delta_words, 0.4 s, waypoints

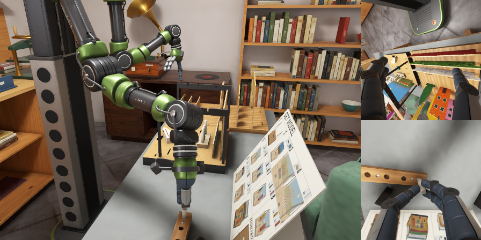R 11 473 584, -1 99 15, -5 -15 99, 2, tips 0 -10 146, 12 9 147, -12 9 147. L -35 329 1501, -12 83 -55, 51 52 68, 126, tips 0 75 146, 12 -74 147, -12 -75 147. Base. Camera 529, 0 38 93, 100 0 0

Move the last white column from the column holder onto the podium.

R up 11 cw 1 close 2t500503498i500498498m500498498 L away 1 tipaway 0t500500500i500500500m500500500 B500500500
